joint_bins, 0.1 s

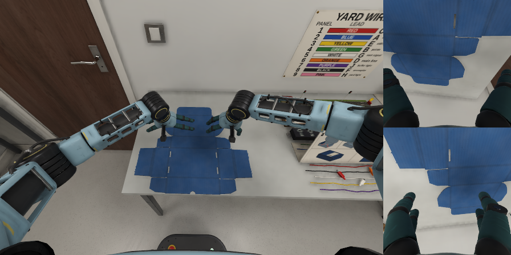R joints 78 35 -103 89 66 -57 -25, 553 -129 926, 30 8 -95, 2 100 9, 112, tips 19 -66 131, 19 66 131, -19 66 131, -19 -66 131. L joints 49 27 -65 84 42 -73 -39, 566 98 918, 34 -10 -94, 2 99 -10, 112, tips 19 95 113, 19 -95 113, -19 -95 113, -19 95 113. Torso joints 811. Base. Head 1 53. Camera 129 1 1502, 60 1 -80, 2 -100 0

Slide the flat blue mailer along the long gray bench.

128 128 127 128 128 130 128 255 128 128 128 128 128 128 128 128 128 128 128 128 128 128 128 129 128 128 128 255 128 128 128 128 128 128 128 128 128 128 128 128 127 128 128 128 128 128
